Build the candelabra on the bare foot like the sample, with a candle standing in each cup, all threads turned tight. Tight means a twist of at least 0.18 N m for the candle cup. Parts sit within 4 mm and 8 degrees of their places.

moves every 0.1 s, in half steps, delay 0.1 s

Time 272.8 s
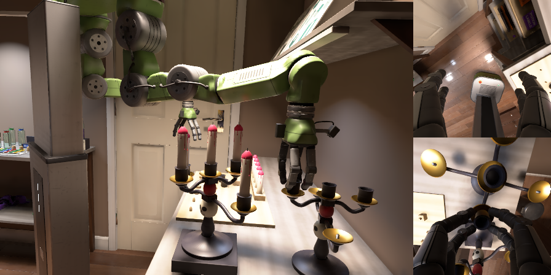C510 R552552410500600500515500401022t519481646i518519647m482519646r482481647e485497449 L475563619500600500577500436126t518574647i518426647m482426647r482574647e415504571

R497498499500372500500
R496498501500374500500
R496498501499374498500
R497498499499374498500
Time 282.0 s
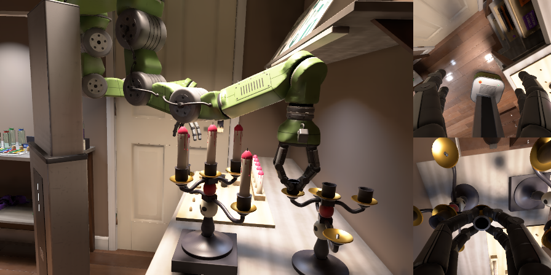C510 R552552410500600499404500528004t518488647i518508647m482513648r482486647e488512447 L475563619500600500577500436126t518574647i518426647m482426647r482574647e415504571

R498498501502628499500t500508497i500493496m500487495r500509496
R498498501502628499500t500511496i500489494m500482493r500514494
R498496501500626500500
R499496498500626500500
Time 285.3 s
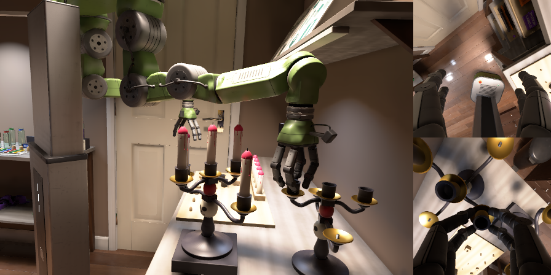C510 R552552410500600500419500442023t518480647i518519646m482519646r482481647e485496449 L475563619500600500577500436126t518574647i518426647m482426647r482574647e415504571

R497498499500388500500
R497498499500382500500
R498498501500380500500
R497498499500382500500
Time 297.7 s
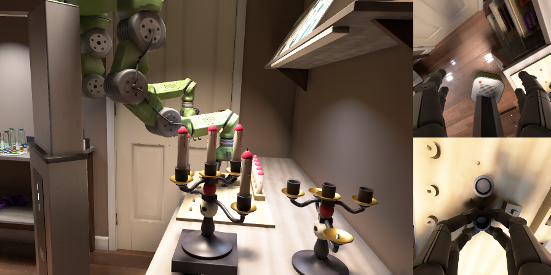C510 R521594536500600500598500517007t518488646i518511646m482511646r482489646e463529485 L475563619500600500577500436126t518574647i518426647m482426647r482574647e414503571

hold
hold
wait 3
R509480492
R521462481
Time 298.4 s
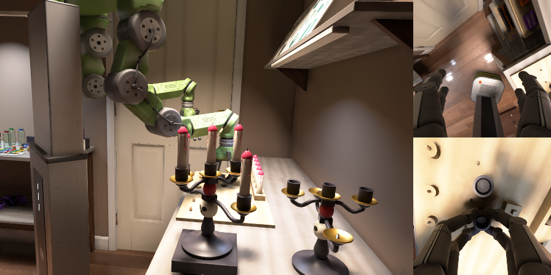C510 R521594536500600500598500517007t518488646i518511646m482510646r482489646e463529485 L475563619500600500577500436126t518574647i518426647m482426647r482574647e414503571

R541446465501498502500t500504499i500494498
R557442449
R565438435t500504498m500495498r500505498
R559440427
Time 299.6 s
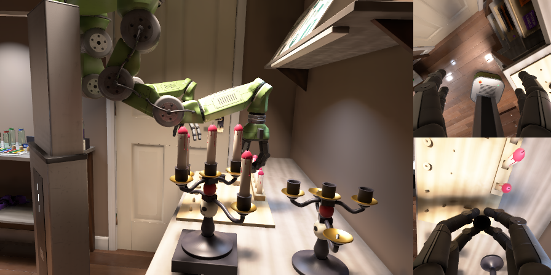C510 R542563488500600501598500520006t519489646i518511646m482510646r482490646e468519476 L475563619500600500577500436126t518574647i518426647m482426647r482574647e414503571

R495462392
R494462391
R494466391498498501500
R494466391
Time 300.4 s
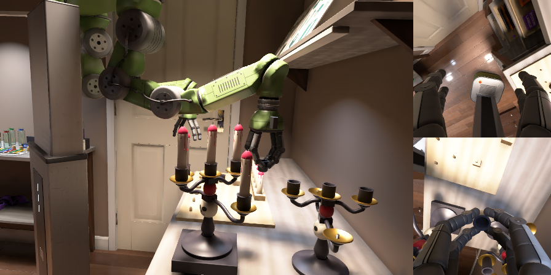C510 R541550446499600501598500522006t519489646i518511646m482510646r482490646e470511465 L475563619500600500577500436126t518574647i518426647m482426647r482574647e414503571

R496476387
R499482387500498500500e529478454
R501490386e531476450
R501500386499494498500e529480447
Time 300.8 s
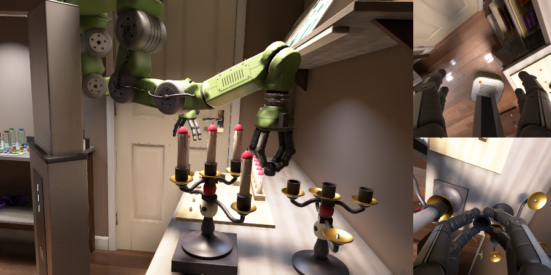C510 R541545420499600501597500524005t519489646i518510646m482510646r482490646e476507456 L475562619500600500577500436126t518574647i518426647m482426647r482574647e414502571

R502508388497480499500e528490445
R504514391497462499500
R510520407499438498500
R519522424498418497500
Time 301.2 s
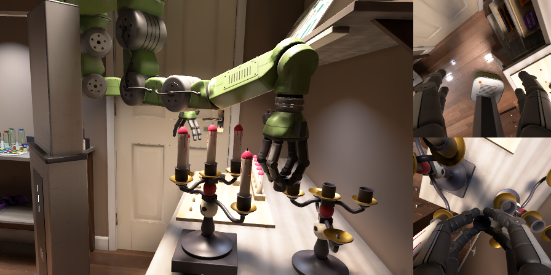C510 R542548398499600501591501541005t519489646i518510646m482510646r482490646e483504444 L475563619500600500577500436126t518574647i518426647m482426647r482574647e414503571

R536518439498408497500
R555512449498404497500
R570506453499402498500
R575504457499406498500
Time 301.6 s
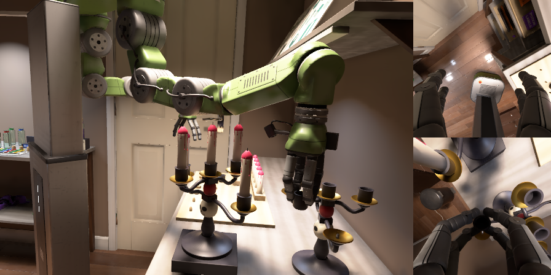C510 R550552385499600501548499588005t519489646i518510646m482510646r482490646e491505434 L475563619500600500577500436126t518574647i518426647m482426647r482574647e415502571

R571500462498416497500i501494497m501497499r501504499
R561498469498430497500
R546498479498446497500
R533496488498460497500
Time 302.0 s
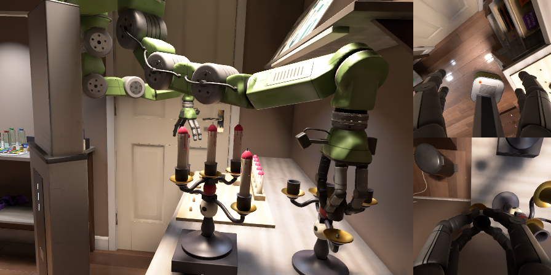C510 R563552377498600502496498600004t519489646i518509646m482510646r482490646e503497425 L476563619500600500577500436126t518574647i518426647m482426647r482574647e414502571

R519498497496478498500i501495498m501497499r501504499
hold
R499500503499498498500
Ri501495498m501497499r501504498
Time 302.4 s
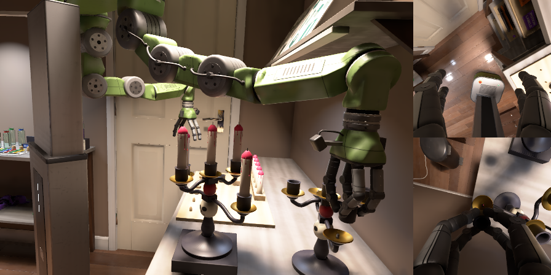C510 R567552376499600500482500598004t519489646i518509646m482510646r482490646e507492424 L475563619500600500577500436126t518574647i518426647m482426647r482574647e414502571

hold
Ri501495498m501497499r501504498
Ri501495498m501497499r501504499
R497496502i501495498m501497499r501504499
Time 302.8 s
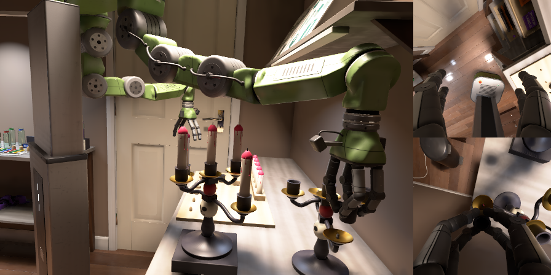C510 R567552375500600500481500598004t519489646i518510646m482510646r482490646e507493424 L475563619500600500577500436126t518574647i518426647m482426647r482574647e414502571

Ri501495498m501497499r501504499
R497496502i501495498m501497499r501504498
Ri501495498m501497499r501504498
Ri501495498m501497499r501504498
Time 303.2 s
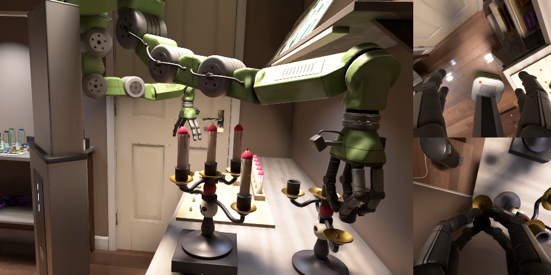C510 R567552376500600500481500598004t519489646i518510646m482510646r482490646e507493424 L475563619500600500577500436126t518574647i518426647m482426647r482574647e414502571

Ri501495498m501497499r501504499
Ri501495498m501497499r501504499
Ri501495498m502497499r502504499
Ri502495498m502497499r502504498
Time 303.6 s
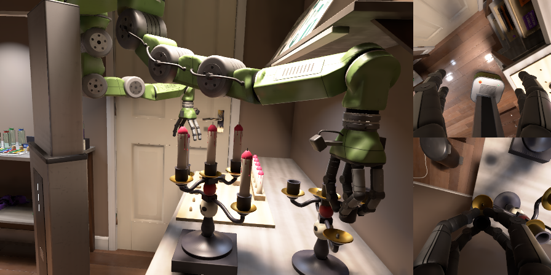C510 R567552376500600500481500598005t519489646i518510646m482510646r482490646e507493424 L475563619500600500577500436126t518574647i518426647m482426647r482574647e414502571

Ri502495498m502497499r502504498
Ri502495498m502497499r502504498
Ri502495498m502497499r502504499
Ri502495498m502497499r502504499
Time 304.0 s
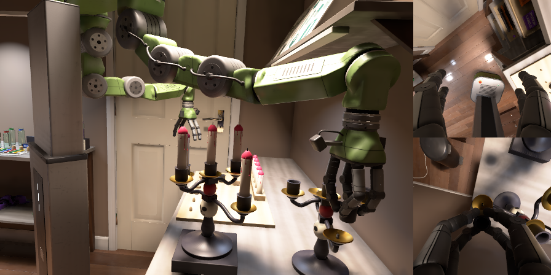C510 R567552376500600500481500598005t519489646i518510646m482510646r482490646e507493424 L475563619500600500577500436126t518574647i518426647m482426647r482574647e414502571

R491504501i502495498m502497499r502504499
R481516501i502495498m502497499r502504498
R477524501i502495498m502497499r502504498
R479522502i502495498m502497499r502504498
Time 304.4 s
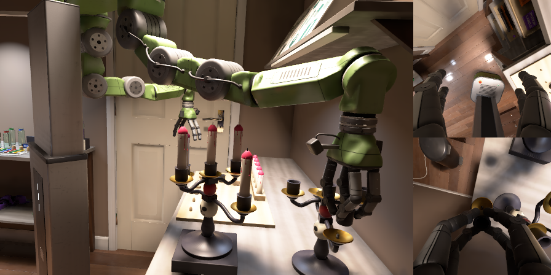C510 R565555376500600500482500598005t519489646i518510646m482510646r482490646e506495424 L476563619500600500577500436126t518574647i518426647m482426647r482574647e414502571

R487516502i502495498m502497499r502504499
R491514501i502495498m502497499r502504499
R496512501i502495498m502497499r502504499
R497512499i502495498m502497499r502505498
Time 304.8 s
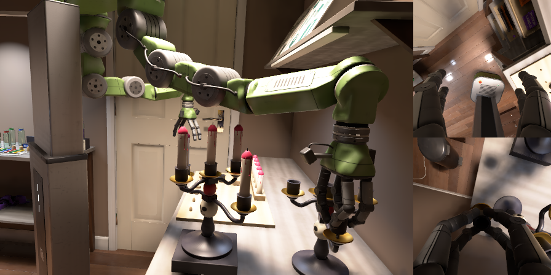C510 R563559376500600500481500598005t519489646i518510646m482510646r482490646e504499425 L475563619500600500577500436126t518574647i518426647m482426647r482574647e414502571

R497508499i502495498m502497499r502505498
Ri502495498m502497499r502504498
Ri502495498m502497499r502504498
Ri502495498m502497499r502504499
Ri502495498m502497499r502504499
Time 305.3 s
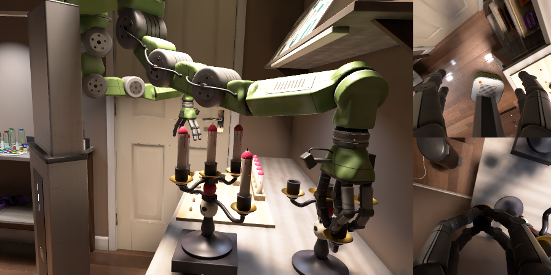C510 R564560376500600500482500598004t519489646i518510646m482510646r482490646e504499425 L475563619500600500577500436126t518574647i518426647m482426647r482574647e414502571

R497498502500526500500i502495498m502497499r502504499
R497498502500572500500i502495498m502497499r502504498
R497498502500608500500i502495498m502497499r502504498
R497498502502620499500i502495498m502497499r502504498
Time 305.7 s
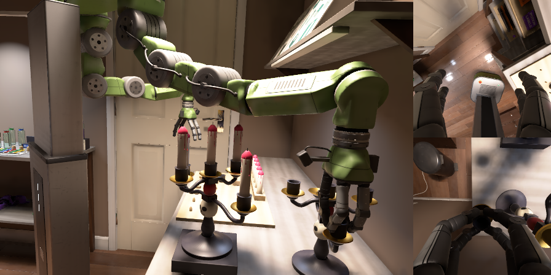C510 R564560376500600500503500600004t519489646i518509646m482510646r482490646e504498425 L475563619500600500577500436126t518574647i518426647m482426647r482574647e414502571

R497498502502622499500i502495498m502497499r502504499e498494501
R497498502500622500500i502495498m502497499r502504499
R498498501500620500500i502495498m502497499r502504498
R498498501500622500500i502495498m502497499r502504498
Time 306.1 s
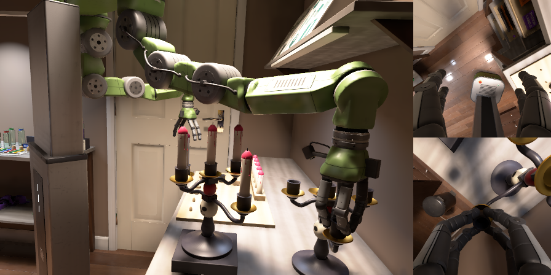C510 R564560376500600500583500555004t519489646i518509646m482510646r482490646e504497425 L475563619500600500577500436126t518574647i518426647m482426647r482574647e415503571

R498498501500622500500i502495498m502497499r502504498
R498498501500622500500i502495498m502497499r502504499e500490500
R497498499501622497500i502495498m502497499r502504499
R497498499501622497500i502495498m502497499r502504499
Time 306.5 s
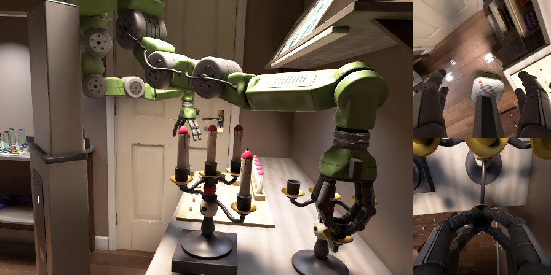C510 R564561375500600500599500484004t519489646i518509646m482510646r482490646e504494425 L475563619500600500577500436126t518574647i518426647m482426647r482574647e415503571

R497498499500622500500i502496498m502497499r502505498
R497498499500622500500i502496498m502497499r502504498
R497498499500620500500i502496498m502497499r502504498
R497498499502622499500i502495498m502497499r502504498
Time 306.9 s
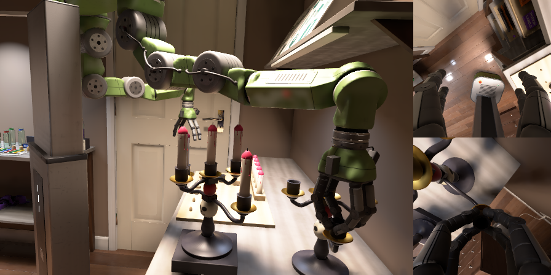C510 R564561375500600500543500410004t519489646i518509645m482510646r482490646e504491424 L475563619500600500577500436126t518574647i518426647m482426647r482574647e415503571

R497498499502622499500i502495498m502497499r502504499
R496498501499622498500i502496498m502497499r502504499
R496498501499620498500i502496499m502497499r502504499
R496498501500622500500i502496498m502497499r502504498
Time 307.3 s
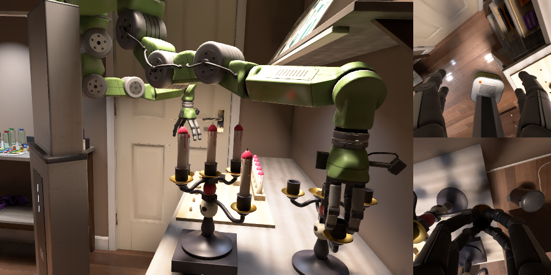C510 R564561375500600500460500408004t519489646i518509645m482510646r482490646e504485424 L475563619500600500577500436126t518574647i518426647m482426647r482574647e415503571

R497498499500622500500t500502499i501498499m501498499r501502499
R496498501500622500500t500499500i500499500m500499500r500499500
R496498501500596500500i500501500m500501500
R497498499500552500500t500498500i500502500m500502500r500498500
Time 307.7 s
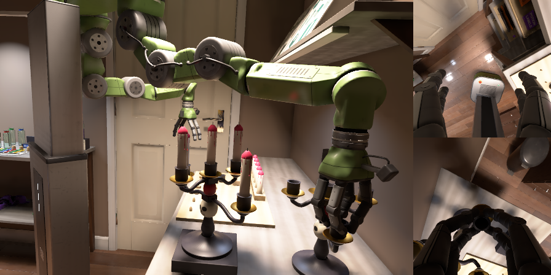C510 R563561375500600500405500469006t519488646i518510646m482510646r482489646e505483424 L475563619500600500577500436126t518574647i518426647m482426647r482574647e414503571

Rt500498500i500503500m500503500r500498500
Rt500497500i500503500m500503500r500497500
Rt500495500i500507500m500507500r500492500
R496498501t500496501i500507501r500492501
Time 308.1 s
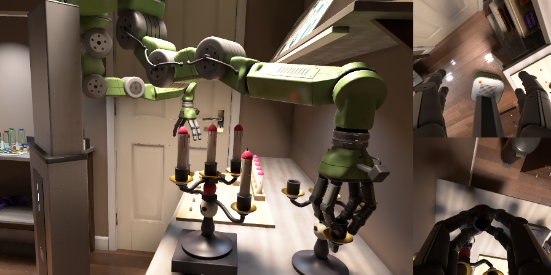C510 R564561375500600500402500482012t519485646i518513646m482513646r482487646e505483424 L475563619500600500577500436126t518574647i518426647m482426647r482574647e414503571

Rt500497501r500493501
Rr500498501
Ri500501500
R497498502500472500500m500501501r500501500
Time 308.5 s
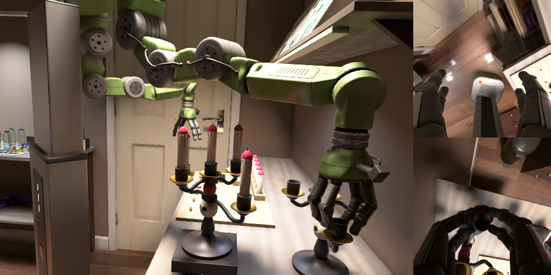C510 R563561375500600500402500482021t519482647i518519647m482518646r482480647e505483424 L475563619500600500577500436126t518574647i518426647m482426647r482574647e415503571

R498498501500426500500
R498498501500390500500
R497496499499376498500
R496498501500372500500
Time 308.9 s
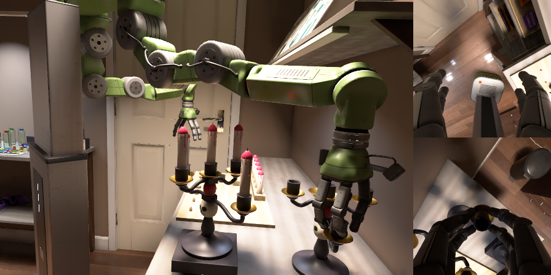C510 R564561375500600499425500434022t519481647i518519646m482519647r482480647e505485424 L475563619500600500577500436126t518574647i518426647m482426647r482574647e415503571

R496498501500372500500
R497496502500372500500
R496496501500372500500
R496498501500372500500
